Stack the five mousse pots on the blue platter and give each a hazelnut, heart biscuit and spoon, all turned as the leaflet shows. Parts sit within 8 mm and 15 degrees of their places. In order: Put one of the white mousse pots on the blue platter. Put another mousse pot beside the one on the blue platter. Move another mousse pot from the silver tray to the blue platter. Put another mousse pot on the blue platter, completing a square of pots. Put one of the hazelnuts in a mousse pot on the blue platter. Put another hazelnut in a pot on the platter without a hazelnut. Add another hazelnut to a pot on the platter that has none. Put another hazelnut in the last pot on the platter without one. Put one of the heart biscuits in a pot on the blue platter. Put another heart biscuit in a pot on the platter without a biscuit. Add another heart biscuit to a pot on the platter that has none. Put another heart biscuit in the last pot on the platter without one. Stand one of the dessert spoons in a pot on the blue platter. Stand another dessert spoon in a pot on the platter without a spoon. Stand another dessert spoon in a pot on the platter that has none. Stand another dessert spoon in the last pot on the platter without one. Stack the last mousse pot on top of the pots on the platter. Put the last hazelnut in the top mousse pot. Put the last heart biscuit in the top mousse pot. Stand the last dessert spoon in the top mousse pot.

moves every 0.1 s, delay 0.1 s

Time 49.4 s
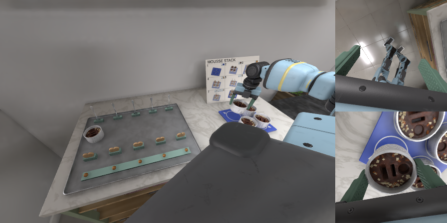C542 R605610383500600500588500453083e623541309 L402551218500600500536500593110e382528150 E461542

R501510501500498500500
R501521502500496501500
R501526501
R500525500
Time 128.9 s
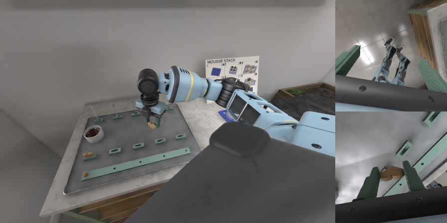C542 R489601342499600500588501453044e566559342 L402551218500600500536500593110e382528150 E461542

R550493518499520499500
R550493518500520500500
R550496518500519500500
R550495519500519500500
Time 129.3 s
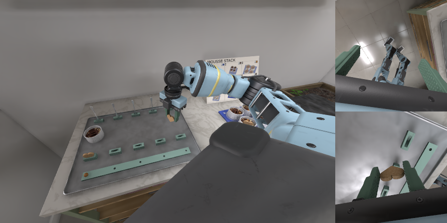C542 R511598350499600500570501428044e587555337 L402551218500600500536500593110e382528151 E461542

R550496519500520499500
R551496519500520499500
R551497519500519500500
R550498519500519500500
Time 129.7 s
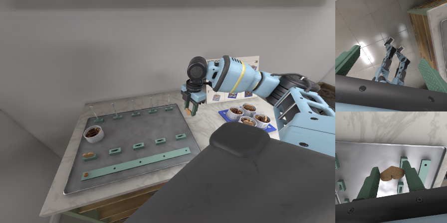C542 R533597358499600500546500411044e605550328 L402551218500600500536500593110e382528151 E461542

R551499519500520500500
R551500519501520499500
R551501519501520499500
R550502518500519500500
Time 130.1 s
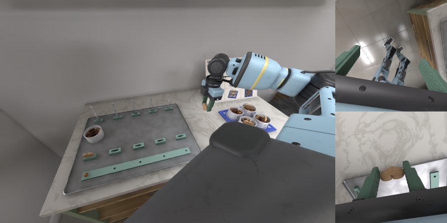C542 R555597367500600500517500401044e616543318 L402551218500600500536500593110e382528151 E461542

R550503518500519500500
R550504518500520500500e513494485
R551507518500520500500
R550509519501519500500
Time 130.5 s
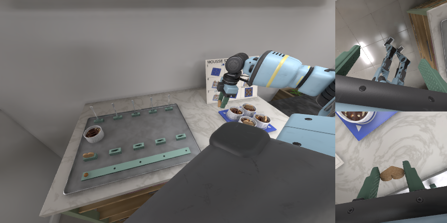C542 R577599375499600500487499401044e622540311 L402551218500600500536500593110e382528151 E461542

R549512518501519499500
R547516517500520499500
R541521515500518500500
R534525513501515500500
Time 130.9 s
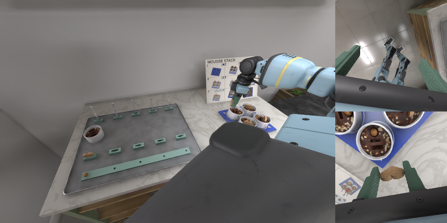C542 R597606382500600499459499409044e623539310 L402551218500600500536500593110e382528151 E461542

R521525508501508500500
R510521504
R503511501
hold
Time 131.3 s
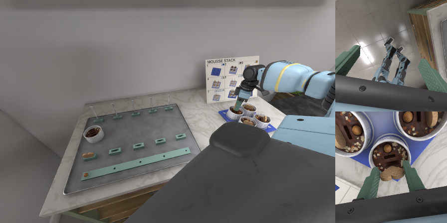C542 R604615384500600500452500412044e622540311 L402551218500600500536500593110e382528150 E461542

hold
R500500500
hold
R500502500500501500500
R500503499
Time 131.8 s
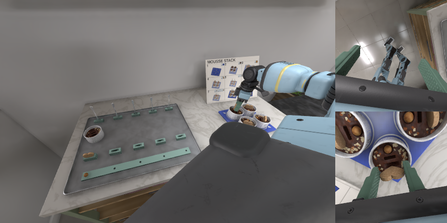C542 R604615384500600500452500412044e622540311 L402551218500600500536500593110e382528151 E461542

R500503499
R501503500
R501505500
R500506500
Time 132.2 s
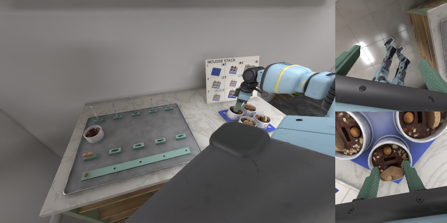C542 R604617384500600500452500412044e622541311 L402551218500600500536500593110e382528151 E461542

R500505500
R500503500
hold
hold
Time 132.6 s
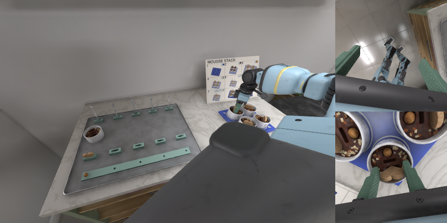C542 R604618384500600500452500412044e622541312 L402551218500600500536500593110e382528151 E461542

hold
R500503501
R500506501
R500506500
R500503500
R500502500
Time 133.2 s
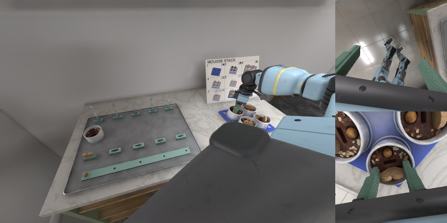C542 R604620384500600500452500412044e621541312 L402551218500600500536500593110e382528151 E461542

R500501500500500499510
R500501500500500499503
hold
hold
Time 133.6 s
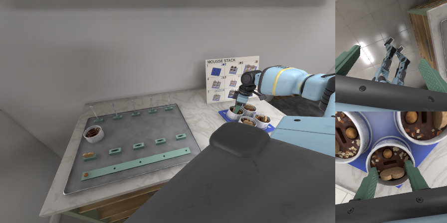C542 R604621384500600500452500412052e621541313 L402551218500600500536500593110e382528151 E461542

hold
R500500500500500500494
hold
hold
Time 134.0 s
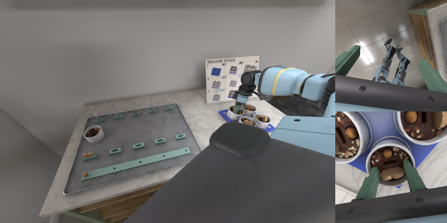C542 R604621384500600500452500412046e621541312 L402551218500600500536500593110e382528151 E461542

hold
R500489499
R499477500
R493471502500497500500
R485470506499494500500
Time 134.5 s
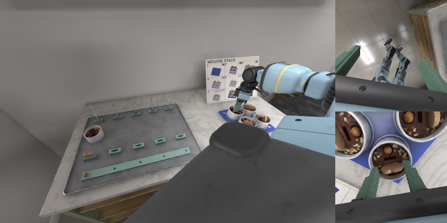C542 R603613385500600500453501412046e622540311 L402551218500600500536500593110e382528151 E461542

R473471511499492500500
R462475514500490500500
R456479515500489500500
R454483515499490500494
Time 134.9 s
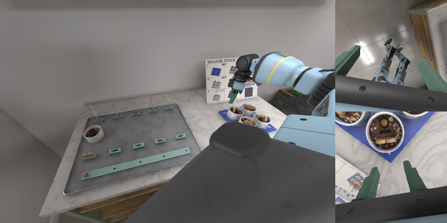C542 R588601390500600500467500406046e616544318 L402551218500600500536500593110e382528151 E461542

R452486514499490500500
R451489513500489500500
R451490512500489500500e470506523
R450491511500490500500
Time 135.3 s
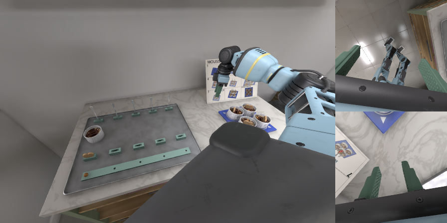C542 R567595396500600499482500402040e604549329 L402551218500600500536500593110e382528151 E461542

R449492510500490500500
R449495508500490500500
R449496507500490501500
R449497505500489501500
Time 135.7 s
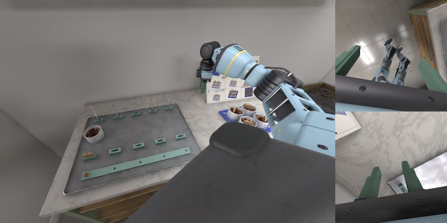C542 R544592400500600499497499400040e588551337 L402551218500600500536500593110e382528151 E461542

R449498504500489500500
R448499503500490500500
R448501502500490500500
R449504500501490500500
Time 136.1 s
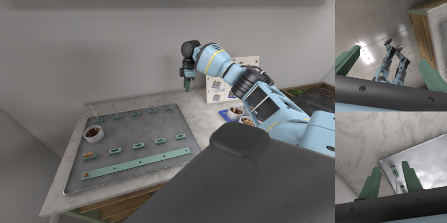C542 R522592401500600499513499401040e570551343 L402551218500600500536500593110e382528151 E461542

R453507499501490500500
R459509498500491500500e467499502
R471512499500494500500
R483513499
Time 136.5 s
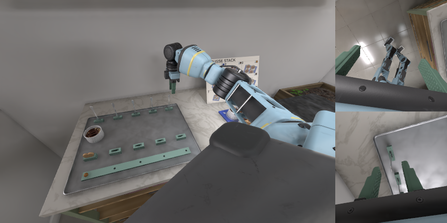C542 R504595400500600500526500403040e556552344 L402551218500600500536500593110e382528151 E461542

R494509499
R499503500
hold
hold
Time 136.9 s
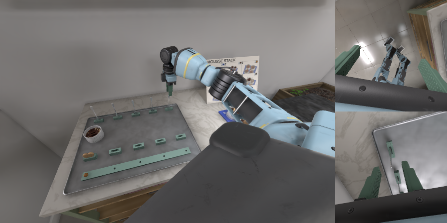C542 R502598400500600500526500403040e554553344 L402551218500600500536500593110e382528151 E461542

R499510500
R499520500500500500482
R500526500
R500526501
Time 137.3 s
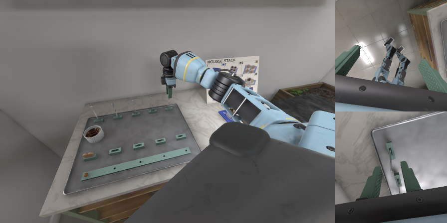C542 R502605400500600500526500403022e554556343 L402551218500600500536500593110e382528151 E461542

R500520500
R500512500
R500505500
hold
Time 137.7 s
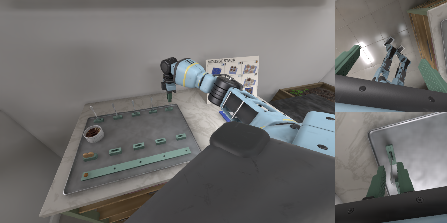C542 R502611400500600500526500403022e554559343 L402551218500600500536500593110e382528151 E461542

hold
R501500500500500500478
hold
R500500500
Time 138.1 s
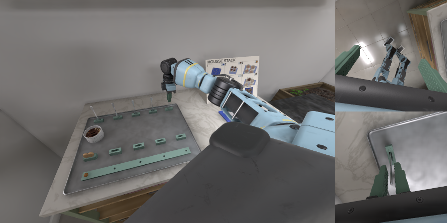C542 R502611400500600500526500403003e554559343 L402551218500600500536500593110e382528151 E461542

hold
hold
hold
R500488500
R501477500500499500500
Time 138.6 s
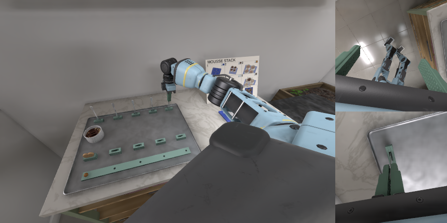C542 R502609400500600500526500403002e554558343 L402551218500600500536500593110e382528150 E461542

R509470498500497500500
R519469495500494500500e523486501
R533471492500492500500
R544476489500492500500
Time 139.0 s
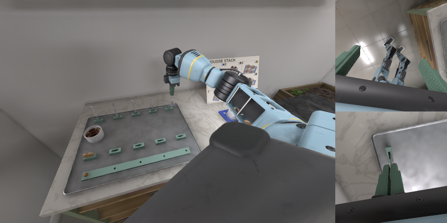C542 R510597398500600501534501406002e564553343 L402551218500600500536500593110e382528151 E461542

R550482488499492500500
R551486487499491500500
R552489487500490500500
R553491487500491500500
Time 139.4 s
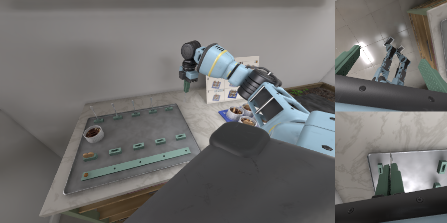C542 R532590393500600501546501411002e586551338 L402551218500600500536500593110e382528151 E461542

R554492487499491500500
R553494486499491500500
R553495487500491500500
R554496487500491500500
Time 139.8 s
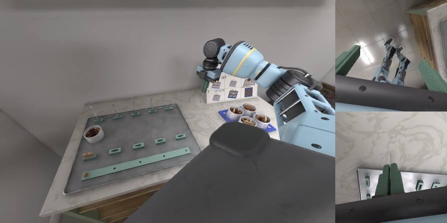C542 R556587387500600501558501419002e605547328 L402551218500600500536500593110e382528150 E461542

R554497487500491500500
R553498487500491499500
R553500486500491499500
R554500486499491500500e526489469
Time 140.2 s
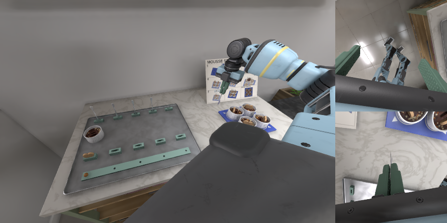C542 R579587381500600501569500427002e619541315 L402551218500600500536500593110e382528151 E461542

R554501487499491500500
R554503487500492500500
R554504486500492499500
R553505487500491499500
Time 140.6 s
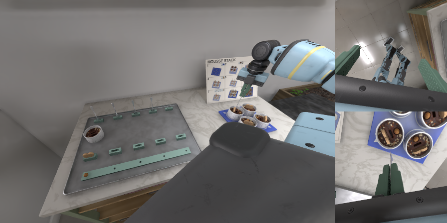C542 R603588375500600500578500437002e628536302 L402551218500600500536500593110e382528150 E461542

R552508487500491500500e512495476
R552510487500491500500e510498478
R549514488500491500500
R542517489500492499500
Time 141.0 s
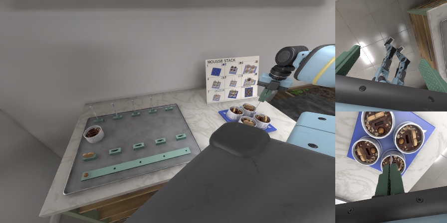C542 R625592370499600500586501448002e632534293 L402551218500600500536500593110e382528151 E461542

R529517492
R516516496
R507510499500499500500
hold
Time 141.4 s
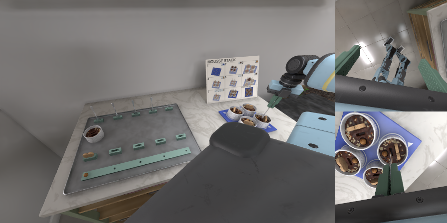C542 R634599368500600500588500452002e633534290 L402551218500600500536500593110e382528150 E461542

hold
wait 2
R499501500500501500500
R499503500
R499505500
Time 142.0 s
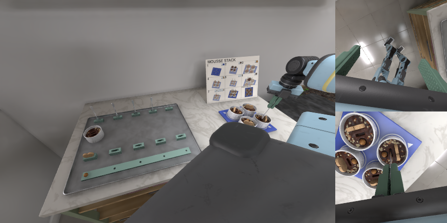C542 R634599368500600500588500452002e633534290 L402551218500600500536500593110e382528151 E461542

R499508500
R500511500
R500513500
R500511500
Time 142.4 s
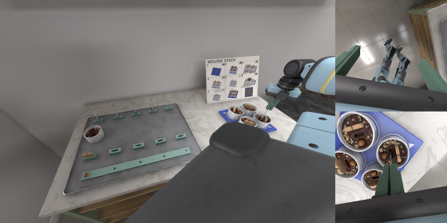C542 R634603367500600500587500452002e633535291 L402551218500600500536500593110e382528151 E461542

R500508500
hold
hold
hold
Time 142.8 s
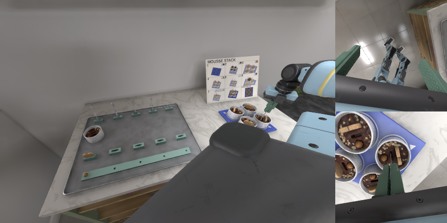C542 R634606367500600500587500452002e633535291 L402551218500600500536500593110e382528151 E461542

R501500500500500499510
R501500500500500499506
R500500500500500500500
hold
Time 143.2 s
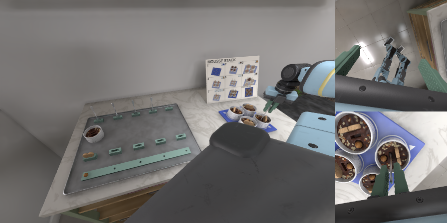C542 R634606368500600500587500452006e633535291 L402551218500600500536500593110e382528151 E461542

R500500500500500500534
hold
hold
hold
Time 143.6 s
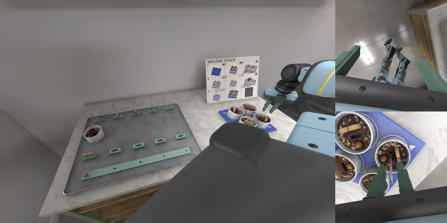C542 R634606368500600500587500452036e633535291 L402551218500600500536500593110e382528151 E461542

hold
hold
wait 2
R500477500
R498455500
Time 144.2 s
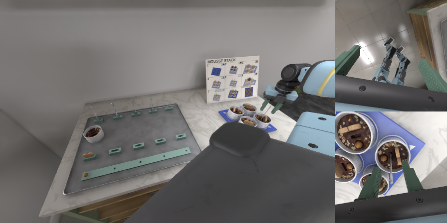C542 R634602368500600500588500452040e633534291 L402551218500600500536500593110e382528150 E461542

R490455501500503500500e501497498
R479465503499505501500
R465474506499506501500
R454481508500507500500
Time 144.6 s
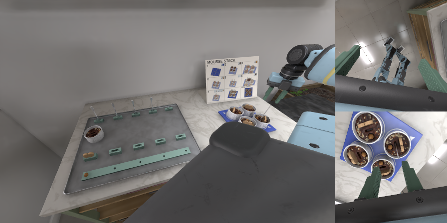C542 R625586369500600500584500446040e632534292 L402551218500600500536500593110e382528151 E461542

R448486509500508500500
R446489509500508500500
R446493509500508500500
R445495509500508501500
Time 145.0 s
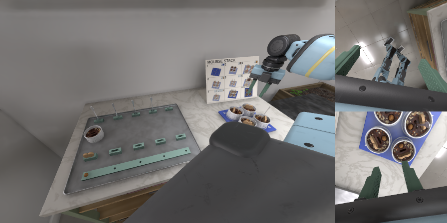C542 R602581373501600500577500436040e628535301 L402551218500600500536500593110e382528151 E461542

R445497509500507501500
R446498509500507501500
R446499509499508500500
R445500509499508500500
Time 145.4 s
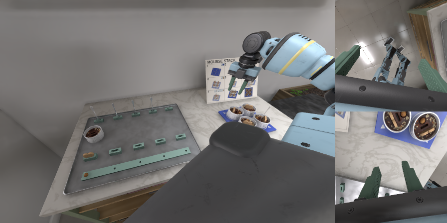C542 R578580377500600500569500428040e620540314 L402551218500600500536500593110e382528151 E461542

R445501509500507501500
R446502509500507501500
R446503509500508500500
R445503509500508500500e462512528
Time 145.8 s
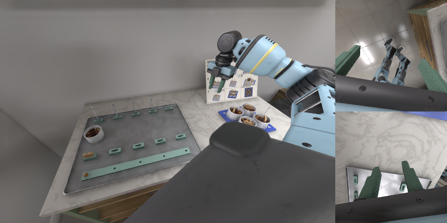C542 R554580380500600499561499420040e606547327 L402551218500600500536500593110e382528151 E461542

R446504509500508500500e461508525
R446505509500508500500
R446506508501507500500
R446506508501507500500
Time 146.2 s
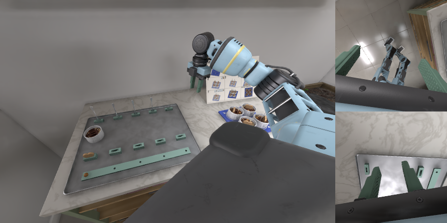C542 R530582384500600500551500414040e588551338 L402551218500600500536500593110e382528151 E461542

R446507509500508501500
R446508509500508501500
R447509509500507500500
R447510508500507500500
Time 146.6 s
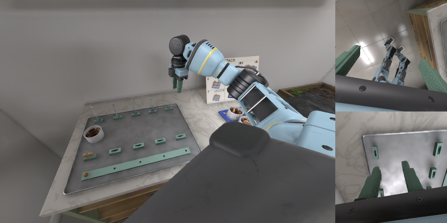C542 R507586388500600499540499408040e566553343 L402551218500600500536500593110e382528151 E461542

R447512508501508500500e450497503
R448514508501508500500
R452516508501507500500
R458517507501505500500
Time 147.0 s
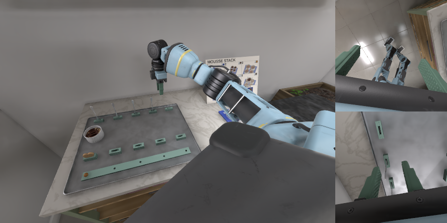C542 R485591391500600499529499404040e543551343 L402551218500600500536500593110e382528151 E461542

R471518505501503501500
R484517504
R495511503
R499504501500500500500
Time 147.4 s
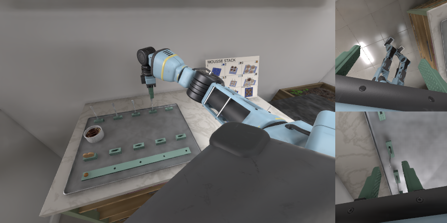C542 R476597393500600500527500404040e532552341 L402551218500600500536500593110e382528151 E461542

R500500500
hold
hold
hold
R500510501
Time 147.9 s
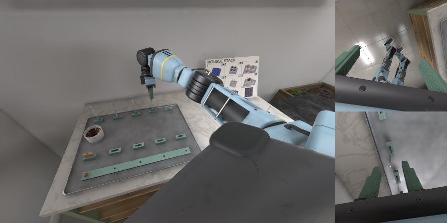C542 R476597393500600500526500404040e532552341 L402551218500600500536500593110e382528151 E461542

R499521501500500500482
R499527501
R499526500
R500520500
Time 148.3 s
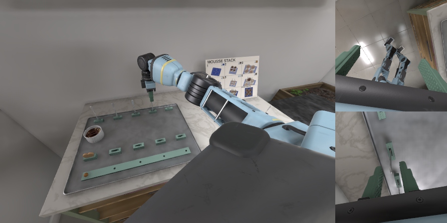C542 R475606393500600500527500404022e531557340 L402551218500600500536500593110e382528151 E461542

R501512500
R501505500
hold
hold
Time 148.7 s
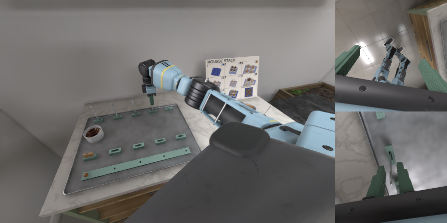C542 R475611393500600500526500404022e531559339 L402551218500600500536500593110e382528151 E461542

R500500500500500500478
hold
hold
hold
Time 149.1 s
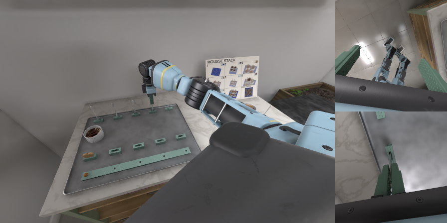C542 R475611393500600500527500404002e531559339 L402551218500600500536500593110e382528151 E461542

hold
hold
R500489500
R502477500500499500500
R511471500500492500500
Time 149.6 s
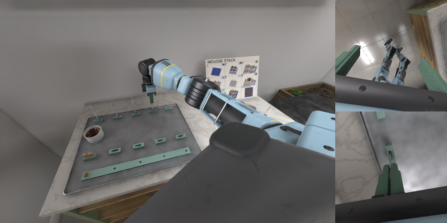C542 R476606393500600500527500404002e532557340 L402551218500600500536500593110e382528150 E461542

R523472499500484500500e529490509
R538475500500479500500e544492510
R549478499500477500500
R554482499499476500500
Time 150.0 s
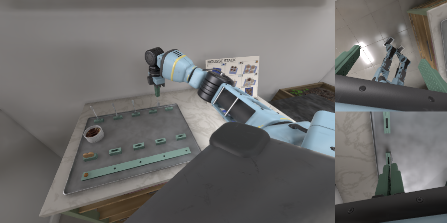C542 R491595393500600501553501415002e550554344 L402551218500600500536500593110e382528150 E461542

R555485499499475500500
R555488498499475500500
R556490498500475500500
R556491499500475500500
